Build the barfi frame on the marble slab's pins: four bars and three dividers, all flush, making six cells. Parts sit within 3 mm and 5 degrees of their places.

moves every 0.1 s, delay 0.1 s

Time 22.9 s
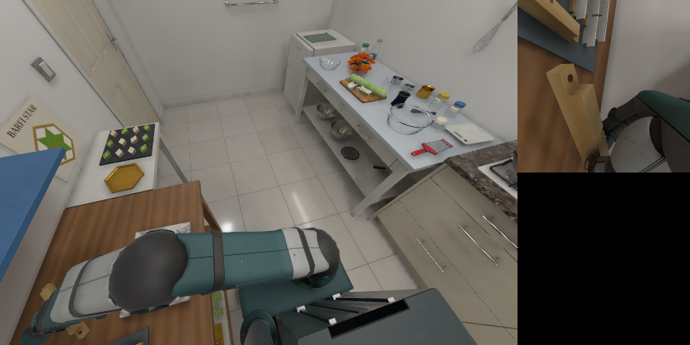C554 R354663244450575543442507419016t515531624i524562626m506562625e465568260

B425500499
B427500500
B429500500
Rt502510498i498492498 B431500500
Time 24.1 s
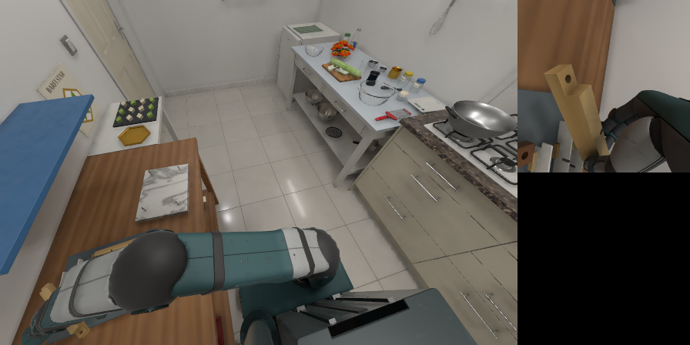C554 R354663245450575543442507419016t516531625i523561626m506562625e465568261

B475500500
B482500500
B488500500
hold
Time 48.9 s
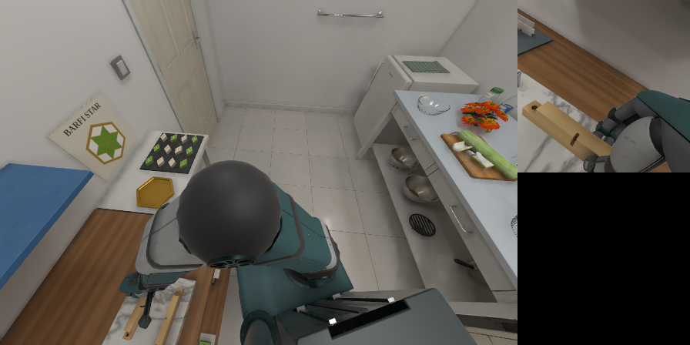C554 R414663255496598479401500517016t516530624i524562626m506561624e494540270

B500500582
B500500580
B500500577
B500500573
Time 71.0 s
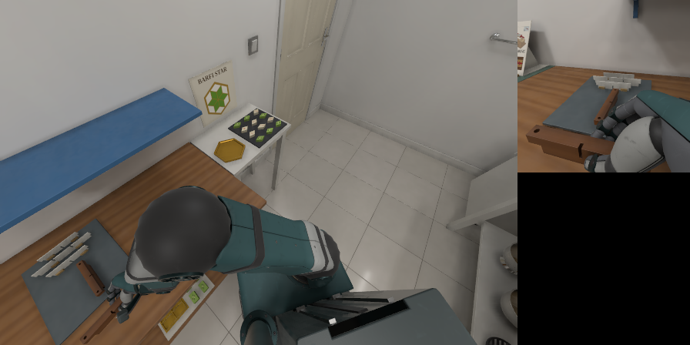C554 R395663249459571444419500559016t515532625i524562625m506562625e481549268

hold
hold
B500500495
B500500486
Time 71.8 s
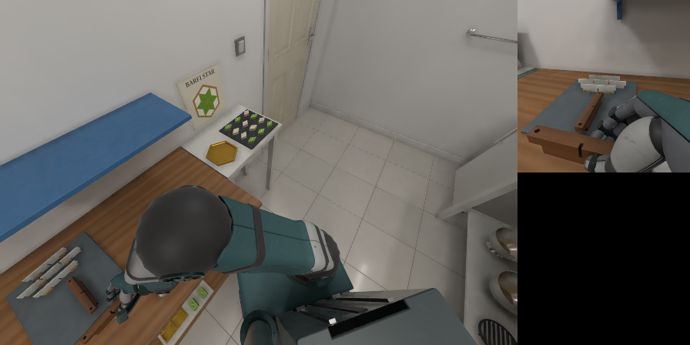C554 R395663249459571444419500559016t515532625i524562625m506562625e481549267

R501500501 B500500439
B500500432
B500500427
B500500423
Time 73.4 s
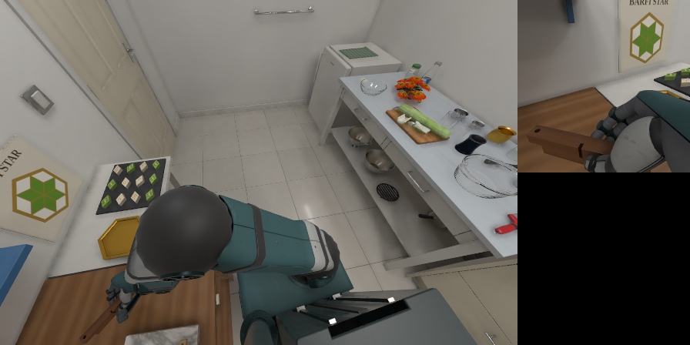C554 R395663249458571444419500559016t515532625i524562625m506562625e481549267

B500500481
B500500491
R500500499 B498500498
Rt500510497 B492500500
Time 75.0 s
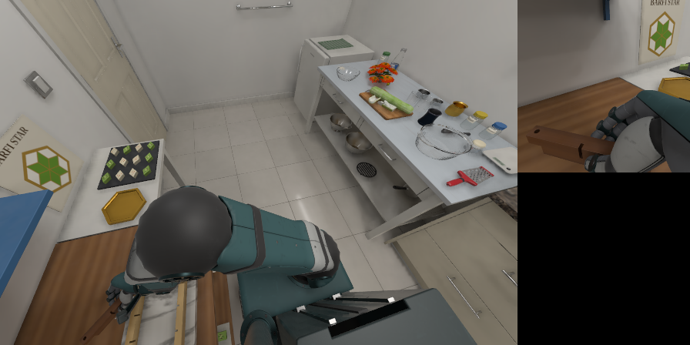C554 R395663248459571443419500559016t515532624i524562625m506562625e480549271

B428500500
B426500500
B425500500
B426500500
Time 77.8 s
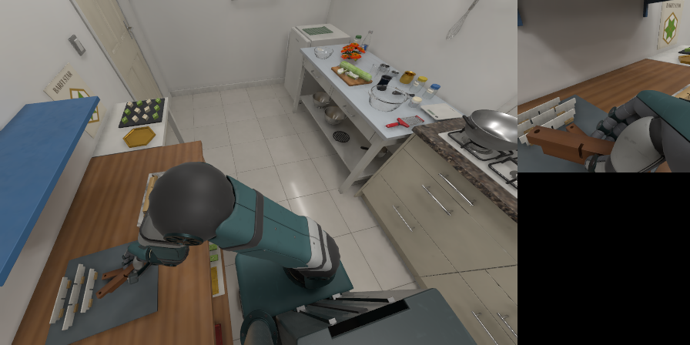C554 R395663275449571452432500573016t515531624i524562625m506562625e481549277

R500500567500513500500
R501501567500513500500
R501501567500513499500
R500500567501512499500
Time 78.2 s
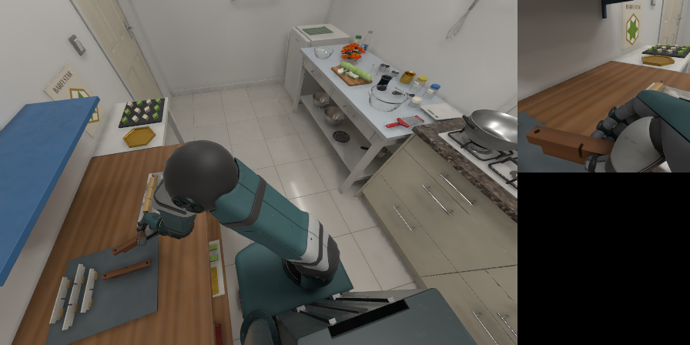C554 R394664302441572462447501585016t515531624i524562625m506562625e481550287

R500500568501512500500
R501501568500512500500
R501501568500512500500i499495498m500494498
R501501567500511500500
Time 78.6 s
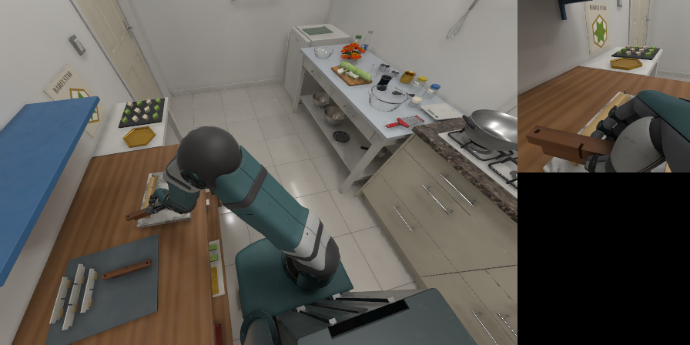C554 R394664329436572473462501593016t515531624i524562625m506562625e482552297

R501501567500511500500
R501500568500510499500
R501500567501509499500
R501500563501509500500
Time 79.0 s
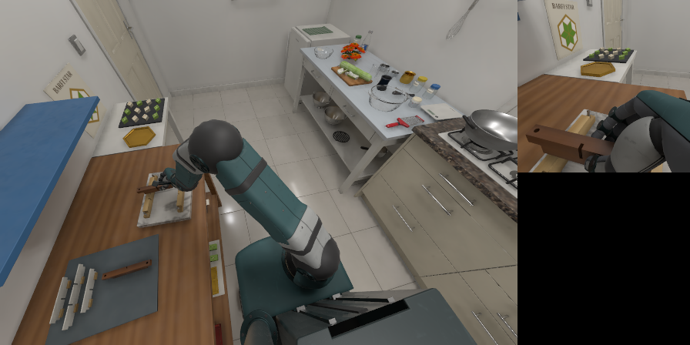C554 R393665357434573482476502597016t515531624i524562625m506562625e482557308

R501502556500508500500
R501507541500505500500
R502512525501503500500
R502510511
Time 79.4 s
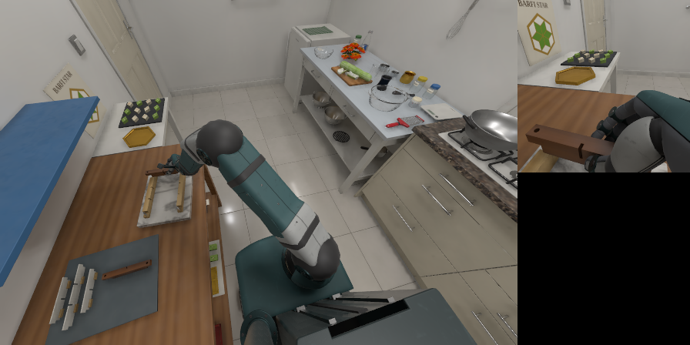C554 R393667376433573488485502599016t515531624i524562625m506562625e481564317

hold
hold
hold
R500502501498501499500
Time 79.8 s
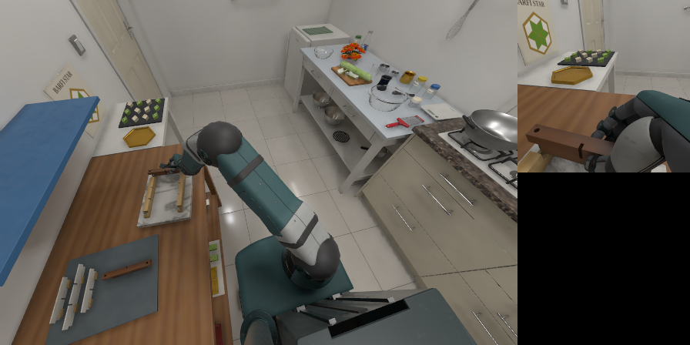C554 R393669378432573489486501599016t515531624i524562625m506562625e481567319

R499504500496501498500
R499506500
R500507500499500499500
R500508500
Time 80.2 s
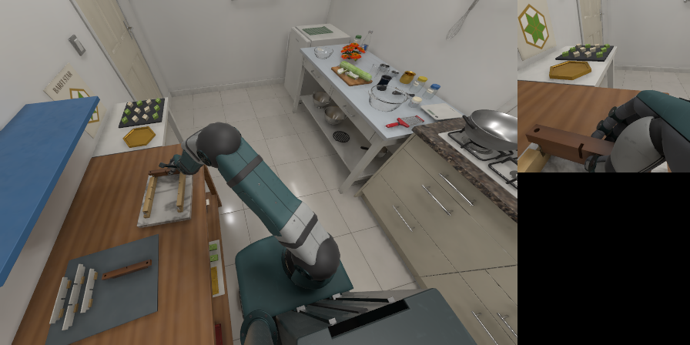C554 R393671378434574487487505599016t515531624i524562625m506562625e480567319

R500508500
R501507500
hold
hold
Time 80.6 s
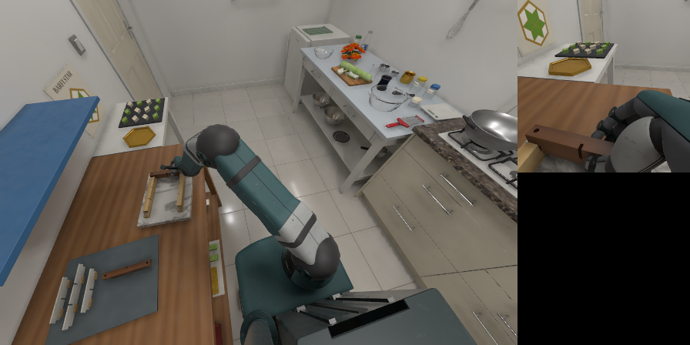C554 R393674378434574487487505599016t515531625i524561624m506562625e479569320

R500506501
R500511501
R500509501
hold
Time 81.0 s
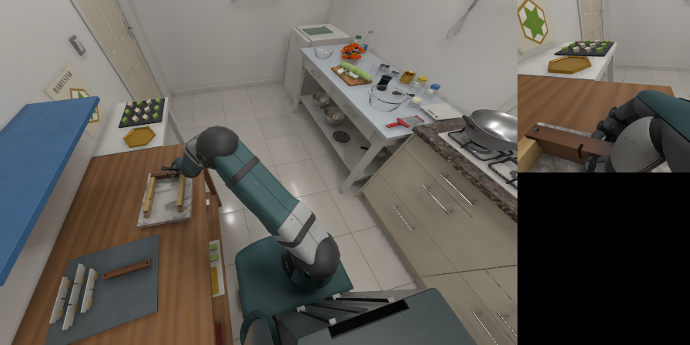C554 R393676378434574487487505599016t514530625i524561624m506561625e478571321

R501502500
hold
Rt500509498i500498500m500496499
Rt500503500i500499500m500499500
Rt500499500i500501500m500501500
Rt500497500i500503500m500503500
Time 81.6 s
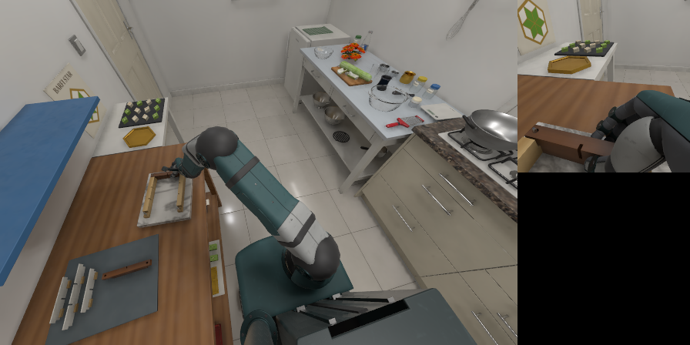C554 R393676378434574487487505599016t515530625i524561625m506562625e478571321

Rt500495500i500505500m500505500
Rt500495499i500506500m500506499
Rt500497500i500504501m500507500
Ri500503501m500504500
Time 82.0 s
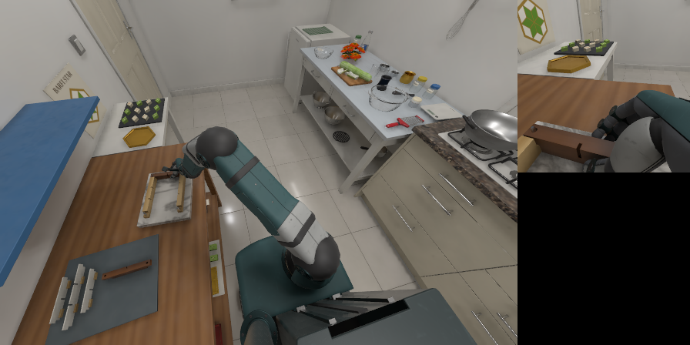C554 R393677378434574487487505599025t515525625i524565625m506566625e478572321

R500498500t501501500m500501501
R500490500
R500481500m500499500
R500476500
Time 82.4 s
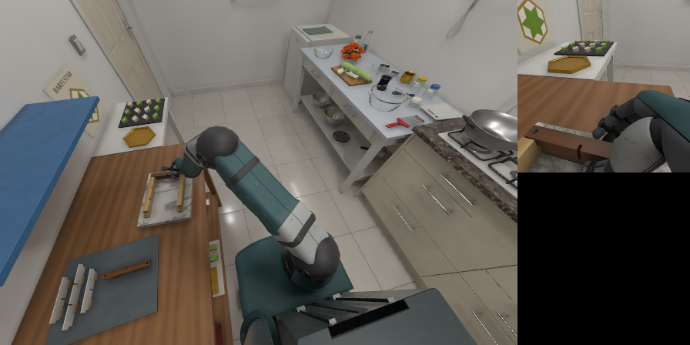C554 R393675378434574487487505599029t515525625i524568625m506569626e479571320

R500477500
R500486500
hold
hold
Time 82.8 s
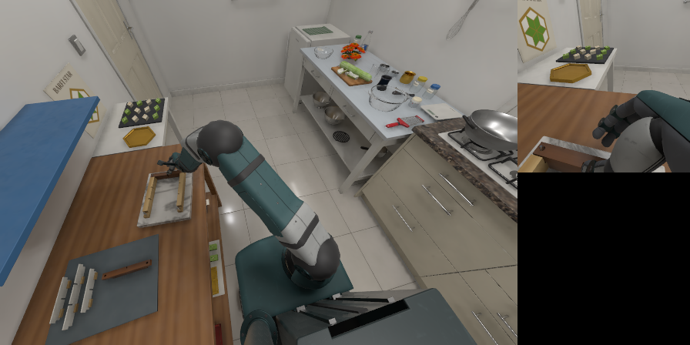C554 R393667378434574487487505599028t515525624i524568625m506569625e481565318

hold
B497500500
B491500500
B482500499
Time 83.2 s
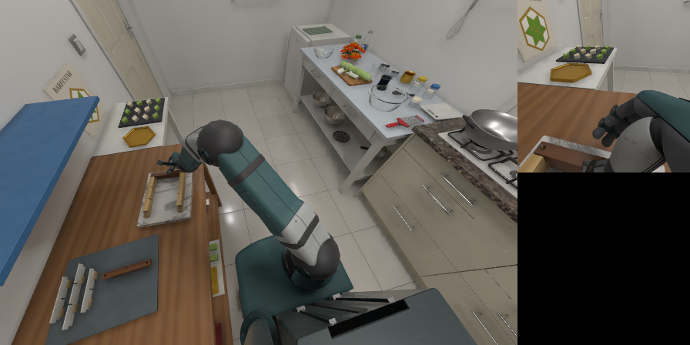C554 R393667378434574487487505599028t515525624i524568625m506569625e481565318

B472500499
B463500498
B455500498
B448500497
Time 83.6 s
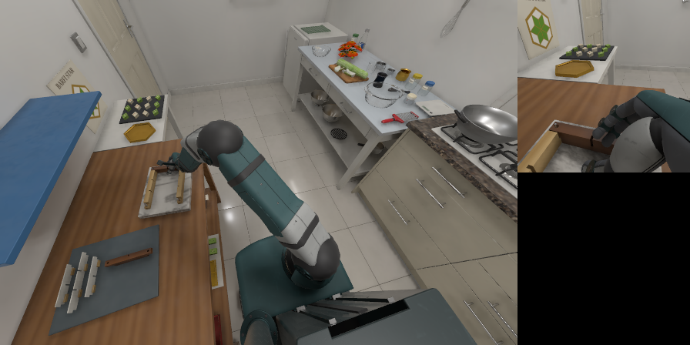C554 R393667378434574487487505599028t515525624i524568625m506569625e481565320

B442500497
B436500496
B432500496
B430500496
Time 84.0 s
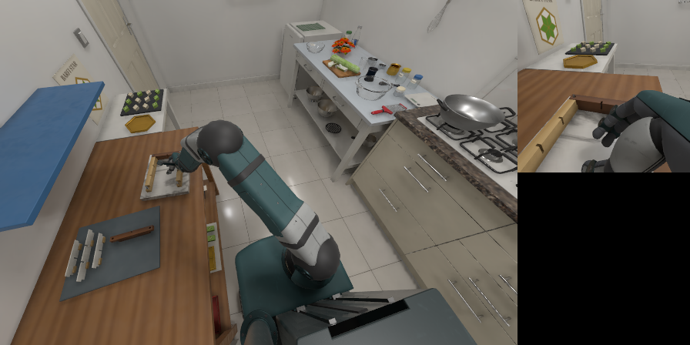C554 R393667378434574487487505599028t515525624i524568625m506569625e480565321

B429500497
B429500496
B431500496
B434500496
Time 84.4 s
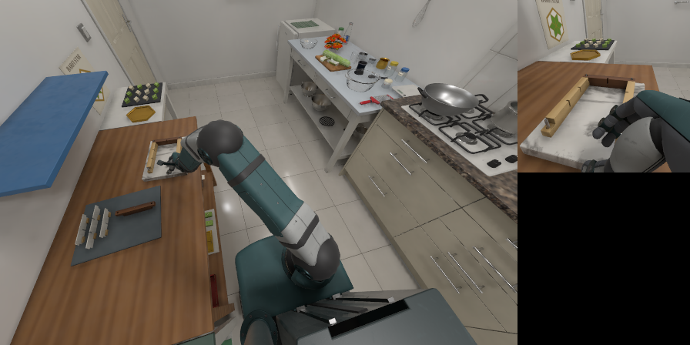C554 R393667378434574487487505599028t515525624i524568625m506569625e480565322

B438500497
B444500497
B451500498
R500500501 B459500498
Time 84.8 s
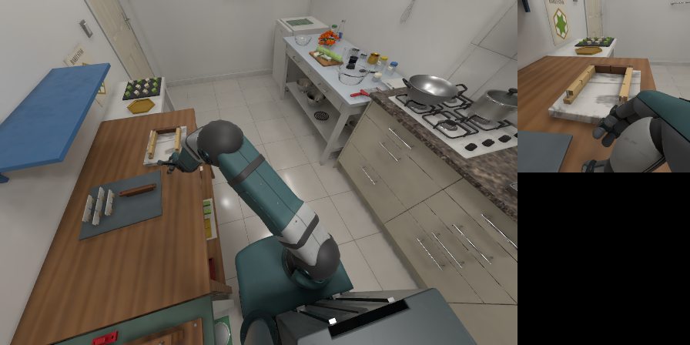C554 R393667379434574487487505599028t515525624i524568625m506569625e480565321

B467500498
B476500499
B486500499
hold
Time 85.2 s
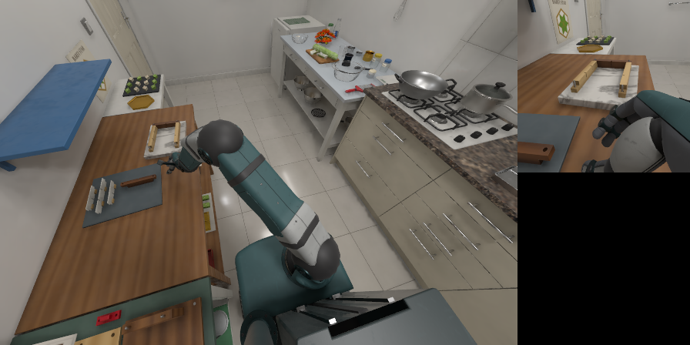C554 R393666379434574488487505599028t515525624i524568625m506569625e481565319

hold
hold
hold
hold
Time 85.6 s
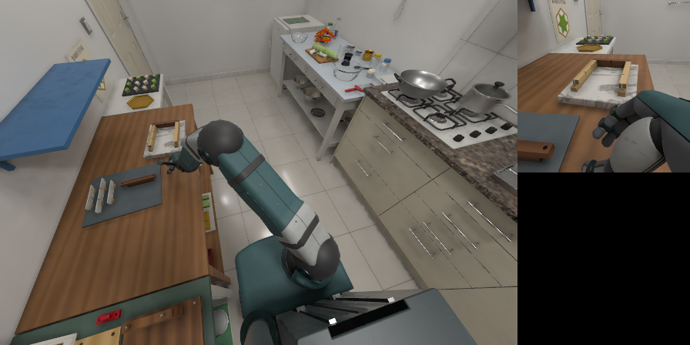C554 R393667378434574487487505599028t515525624i524568625m506569625e481565318

hold
R489500498501498500500m500499500
R476499496501496499500
R462498494502494498500
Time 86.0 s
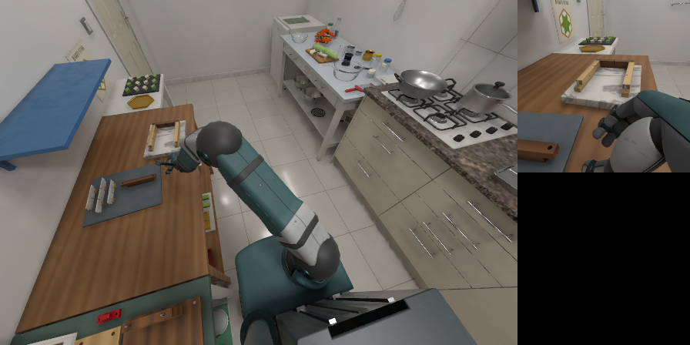C554 R390667378434574487485504599028t515525624i524568625m506568625e480566318

R453498493502492498500
R447498492503492498500
R446499491503492498500
R453503492503493499500
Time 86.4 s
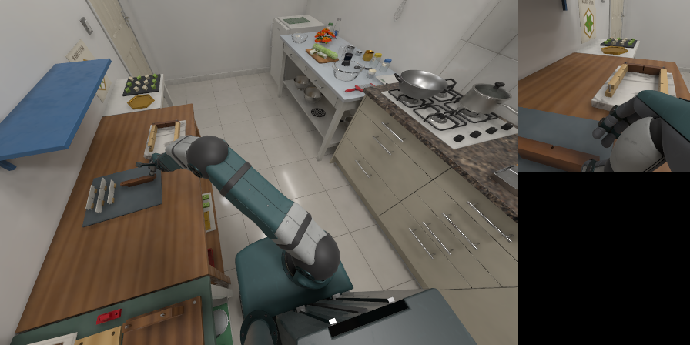C554 R370666375439577482474502597028t515525624i524568625m506568625e473575317

R463508494502494499500
R477515496
R489519498
R497514500501500501500
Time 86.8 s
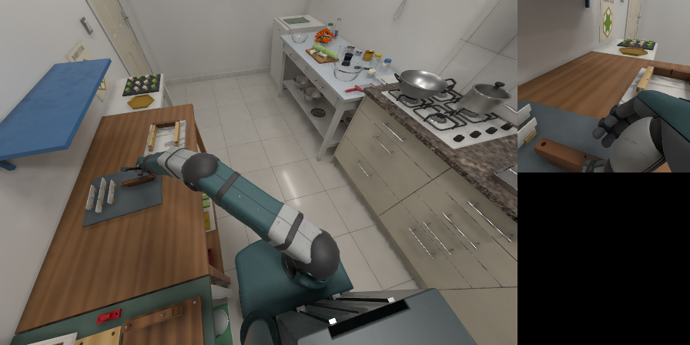C554 R357671372442579479467501595028t515525624i524568625m506568625e466588316

hold
hold
R500499500500500500500
hold
hold
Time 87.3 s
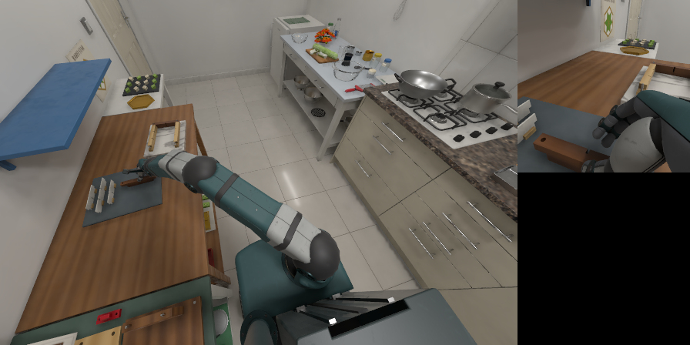C554 R356673372441578479467500594028t515525624i524568625m506568625e465592317

R501508500
R500515501
R500518501
R500516500
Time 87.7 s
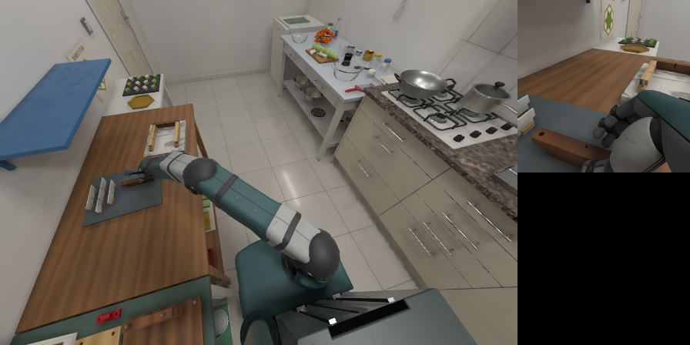C554 R356677372441578479467500594028t515525624i524568625m506568625e464594317

R501509500
hold
hold
Rt500505500i500495500m500495500
hold
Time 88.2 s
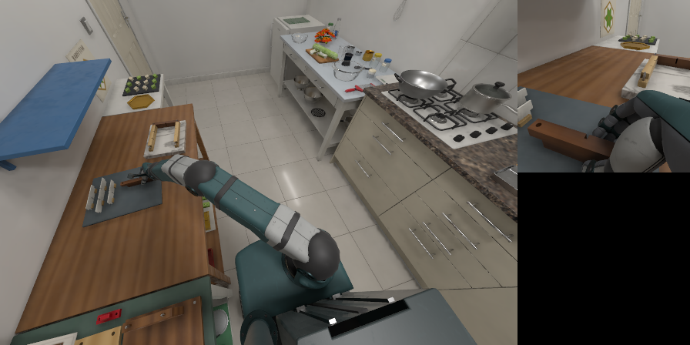C554 R356681372441578479467500594028t515525624i524568625m506568625e464597317

Rt500505500i500494500m500495500
Rt500505500i500494500m500495500
Ri500494500m500495500
Rt500502499i500498499m500499499
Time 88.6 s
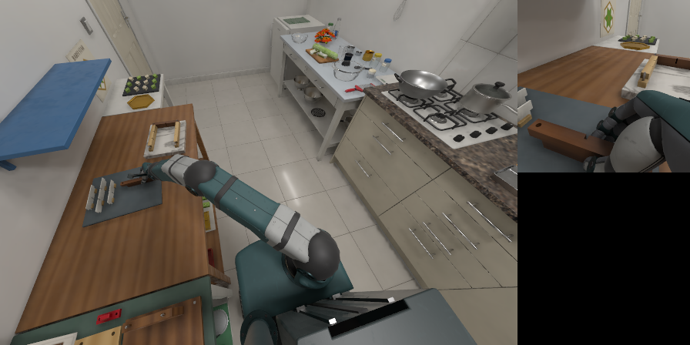C554 R356681372441578479467500594018t515530625i524563626m506563625e464597317

R500500500t500507498i499498499m500499499
Rt501511497i499497498m500497498
Rt501512496i499496498
Rt501511497i499494498m500495498
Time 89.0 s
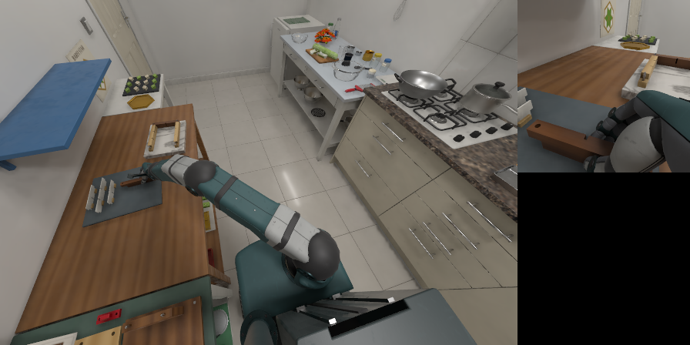C554 R356681372441578479467500594016t515531624i524562626m506562625e464597317

hold
hold
hold
hold
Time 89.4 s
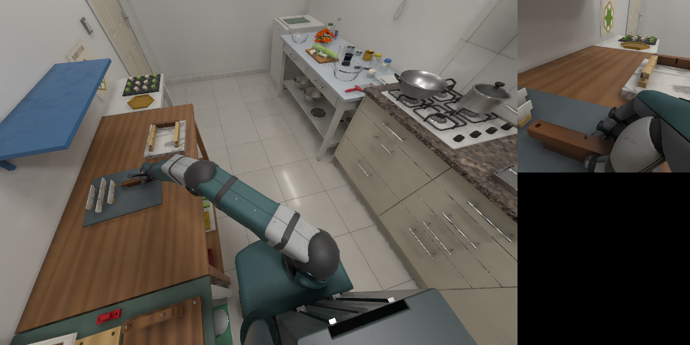C554 R356681372441578479467500594016t515531624i524562625m507562625e464597317

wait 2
R500490501
R500479501
R501471500
R501468499
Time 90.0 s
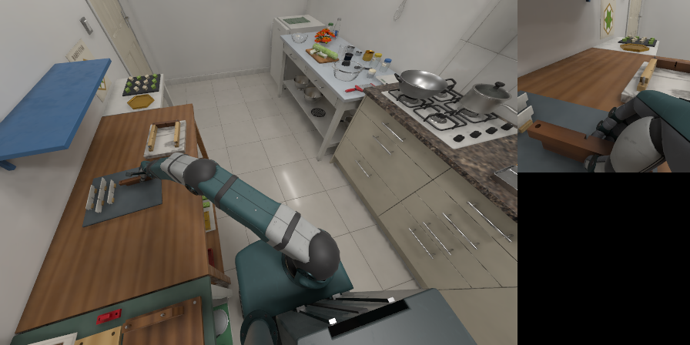C554 R356677373441578480467500594016t515531624i524562625m507562625e465594317

R500469500
R500474500500501501500
R501485500
hold
